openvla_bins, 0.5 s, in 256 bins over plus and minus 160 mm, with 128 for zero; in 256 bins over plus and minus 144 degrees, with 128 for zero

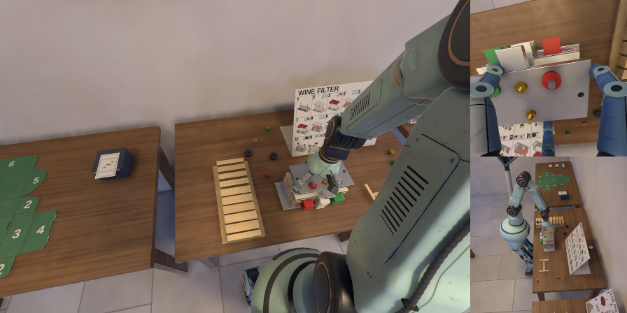R 269 80 678, 1 55 83, -87 -41 28, 132, tips 0 -78 147, 63 35 147, -63 35 148. Base. Head -10 56. Camera 754, 0 -56 -83

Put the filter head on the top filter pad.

128 132 135 128 128 128 210 128 128 128 128 128 128 127 127 128 128 128 128 128 128
